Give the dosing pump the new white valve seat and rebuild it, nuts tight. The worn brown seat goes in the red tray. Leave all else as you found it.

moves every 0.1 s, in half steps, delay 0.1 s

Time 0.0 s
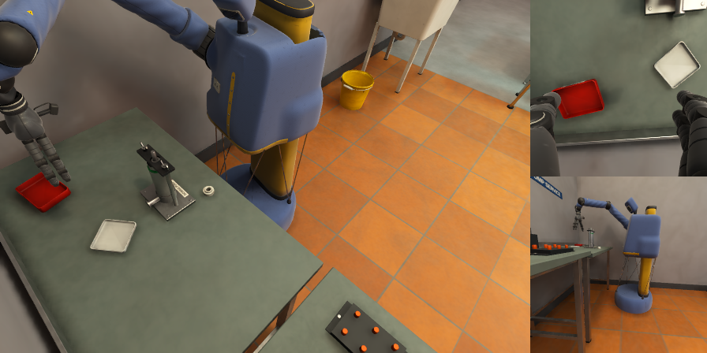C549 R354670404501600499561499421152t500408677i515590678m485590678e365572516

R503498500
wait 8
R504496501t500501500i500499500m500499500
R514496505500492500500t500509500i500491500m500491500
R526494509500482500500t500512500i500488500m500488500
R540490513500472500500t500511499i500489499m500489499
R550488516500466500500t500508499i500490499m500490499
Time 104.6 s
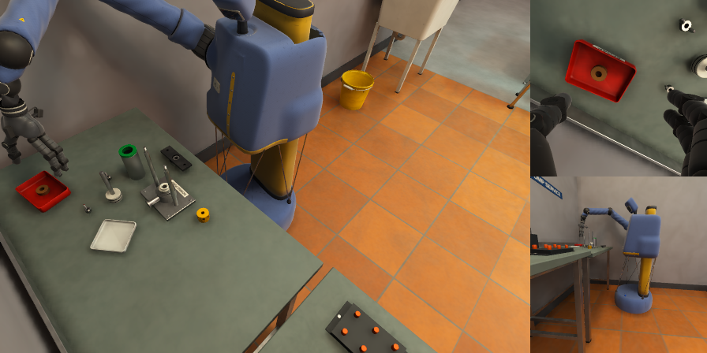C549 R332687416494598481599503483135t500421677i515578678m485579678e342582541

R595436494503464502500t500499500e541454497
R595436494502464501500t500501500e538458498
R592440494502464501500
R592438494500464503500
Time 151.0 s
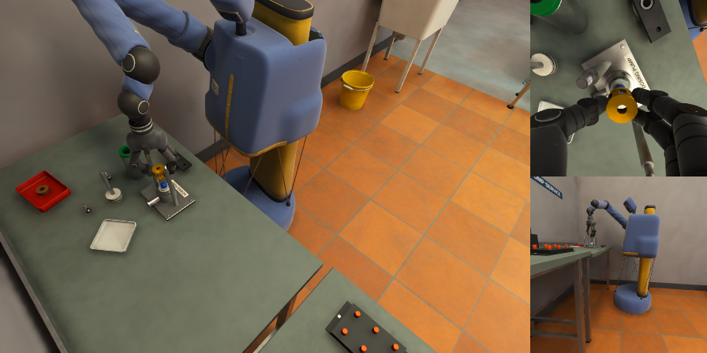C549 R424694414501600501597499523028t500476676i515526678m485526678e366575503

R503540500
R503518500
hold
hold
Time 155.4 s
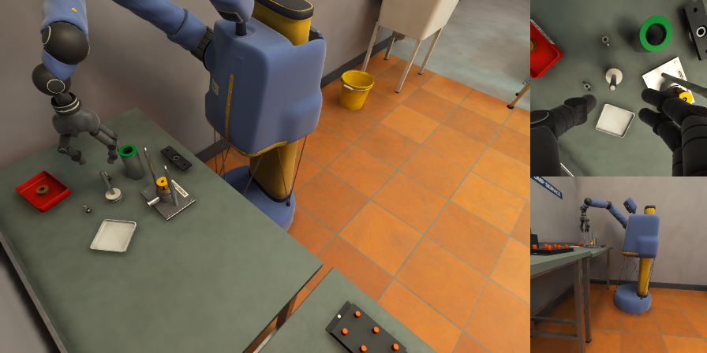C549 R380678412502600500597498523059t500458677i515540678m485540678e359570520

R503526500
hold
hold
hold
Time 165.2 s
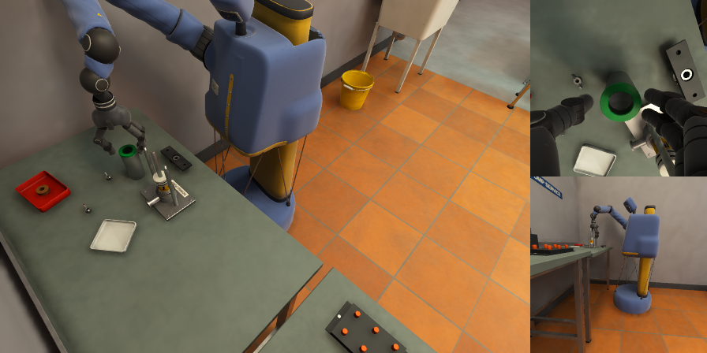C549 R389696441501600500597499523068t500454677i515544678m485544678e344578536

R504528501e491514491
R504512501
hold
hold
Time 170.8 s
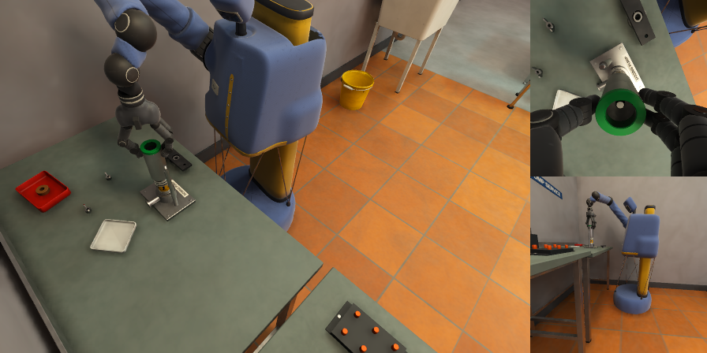C549 R424669414501600500597499523048t500465676i515536678m485537678e375561514

R502508501
R502510501
R503510500
R504512501
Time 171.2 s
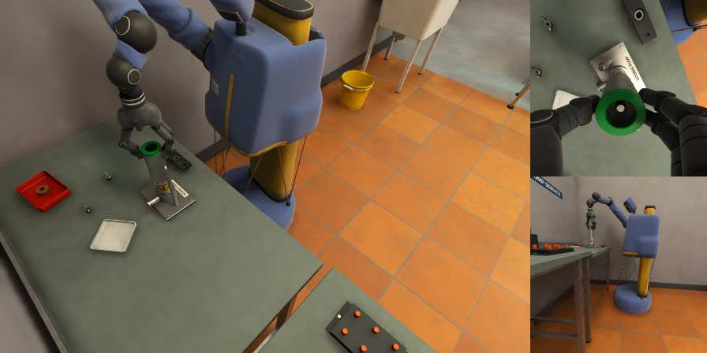C549 R424672415501600499597499523048t500465676i515536678m485537678e373562514

R504524501
R502536501
R502542501e484522484
R504540501e487520484
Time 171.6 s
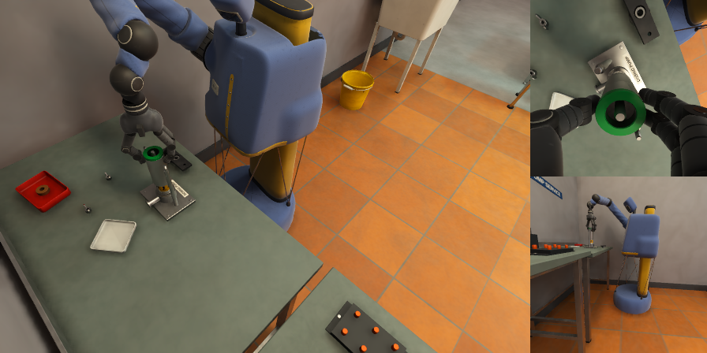C549 R424677415501600499597499523048t500465676i515536678m485537678e371565512

R504536501e489520485
R504530501e488518486
R502522501e490514490
R502512501e493510493
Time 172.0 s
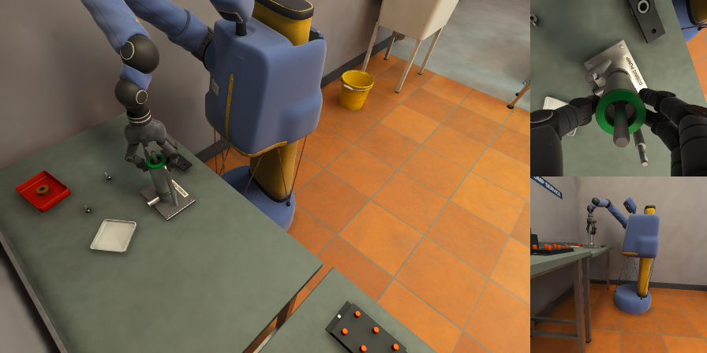C549 R424687415501600499597499523048t500465676i515536678m485537678e369569508

R503508500e495508494
R504506501e496508495
Re497506498
hold
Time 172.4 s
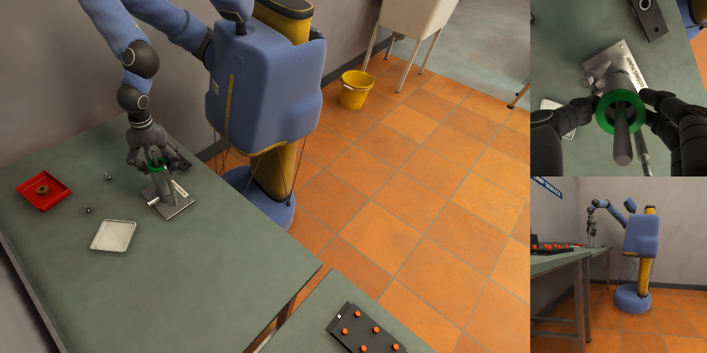C549 R424689415501600499597499523048t500465676i515536678m485537678e368570507

R503498500
hold
R503500500t500517496i500487497m500486497
Rt500506499i500495499m500495499
R503498500t500499500i500501500m500501500
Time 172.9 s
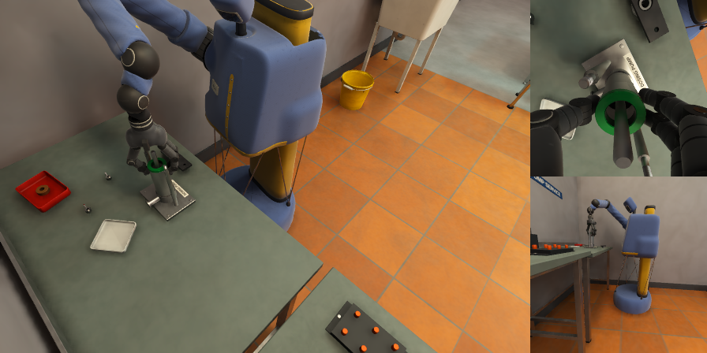C549 R424689415501600499597499523050t500464677i515536678m485537678e368570507

Rt500498500i500502500m500502500
R503496500t500498500i500503500m500503500
R503494502t500497500i500504500m500504500
R503490500t500492500i500506500m500507500
R503476500m500503500
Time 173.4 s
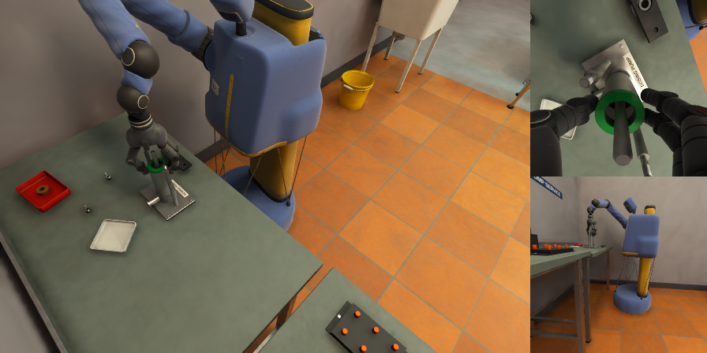C549 R424689415501600499597499523057t500461677i515540678m485541678e368570507

R503458500t500496500
R503438502i500501500e518470523
R502422504t500501500e524462532
R504412515500494500500i500499500m500499500e523458543
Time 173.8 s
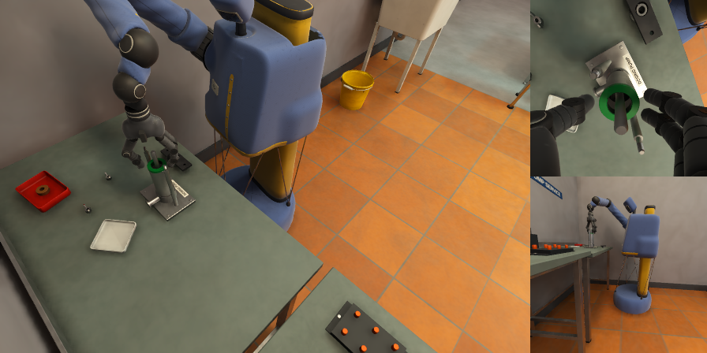C549 R424679415501600499597499523066t500455677i515543678m485544678e370567511

R504414532500486500500e518458554
R504440560500478500500
R504476581502470501500
R502508594502464501500
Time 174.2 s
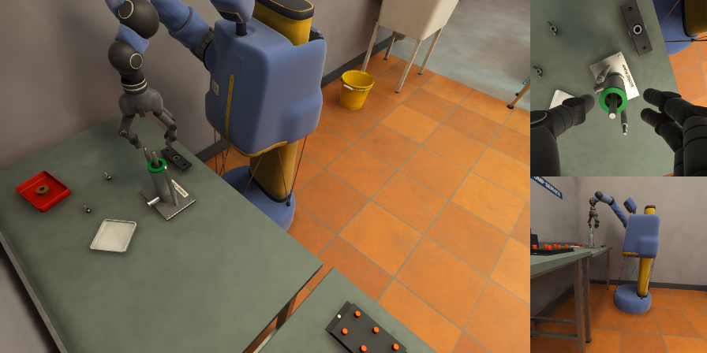C549 R424665424501600498594499534065t500456677i515543678m485543678e373558522

R504524598502462501500
R505538599503462500500e462504561
R506550595503462500500e463508552
R506568581503468500500e459520530
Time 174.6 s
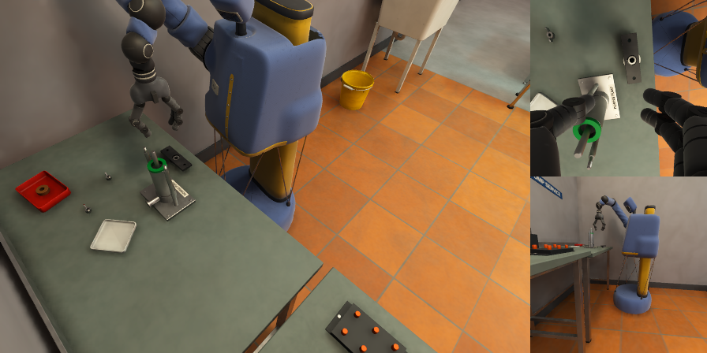C549 R424671445501600499581500558064t500456677i515543678m485543678e366557536

R505586565503474500500e458532504
R503600544503482500500e459542478
R503608527502490501500e462548456
R504610512500496500500e468552445
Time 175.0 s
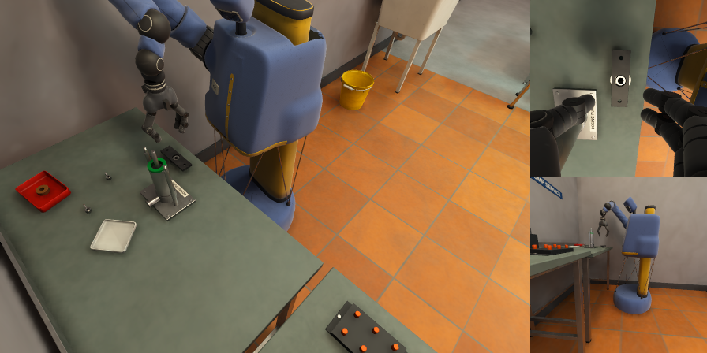C549 R424690457501600500570500571064t500456677i515543678m485543678e358562538

R504606505e471552440
R502584504e476546451
R503558502e484536464
R504528501
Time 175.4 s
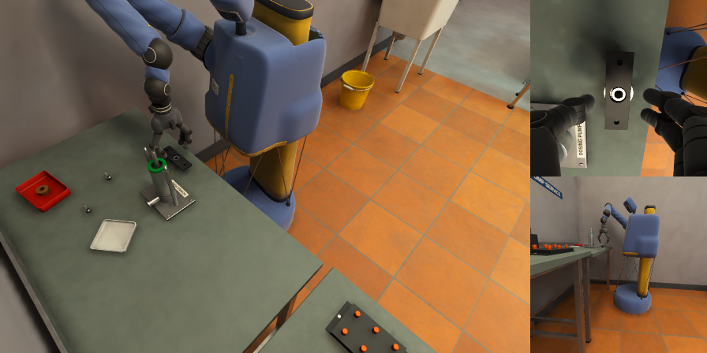C549 R425710458501600500569499572064t500456677i515543678m485543678e353572526

R503508500
hold
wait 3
R503500500
hold
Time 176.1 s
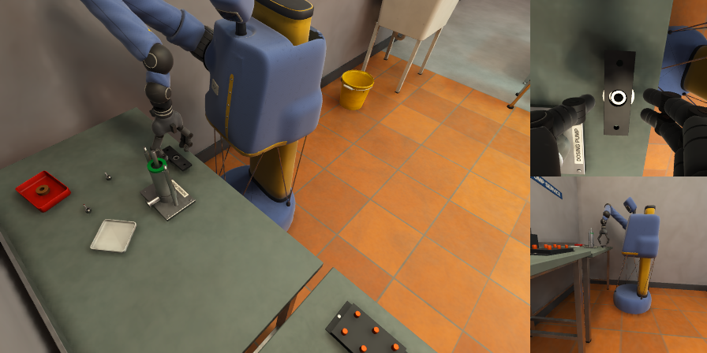C549 R425713458501600500570500572064t500456677i515543678m485543678e352575523

hold
hold
R501508496500498500500
R499518494500496500500
R501532496
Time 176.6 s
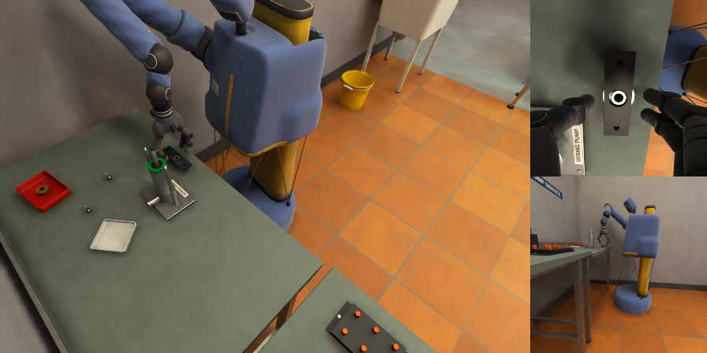C549 R425713458501600500569500572064t500456677i515543678m485543678e352575523

R501538498
R503534500
R502524501e499512484
Re501502491
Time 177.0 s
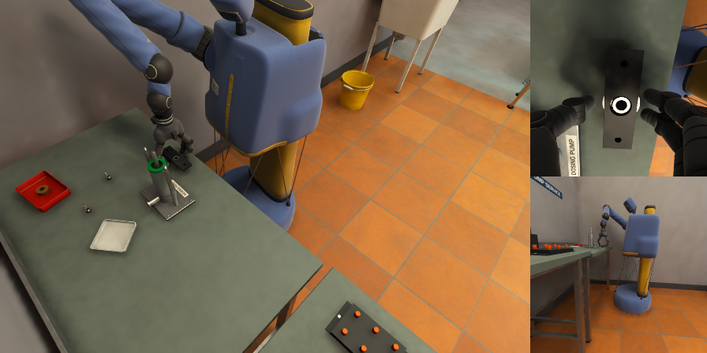C549 R424721457501600500568499573064t500456677i515543678m485543678e351580517

R503502500
hold
Rt500505500i500495500m500495500
hold
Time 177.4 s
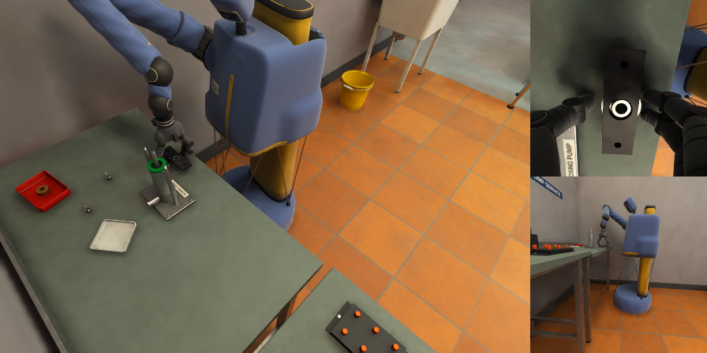C549 R424723457501600500568500573064t500456677i515542678m485543678e351580517

Rt500505500i500495500m500495500
Rt500506500i500495500m500495500
Rt500506500i500495500m500495500
Rt500506500i500495500m500495500
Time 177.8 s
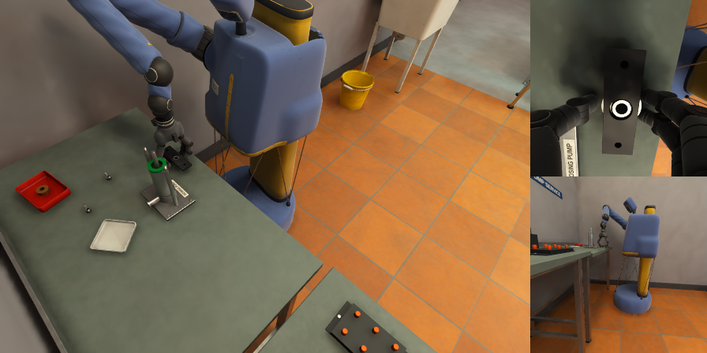C549 R424722457501600500568500573053t500462677i515537678m485537678e351580517

Rt500506500i500501500m500500499
Rt500508498i500495499m500494499
Rt500516495i500488497m500487497
Rt500521492i500481495m500481495
hold
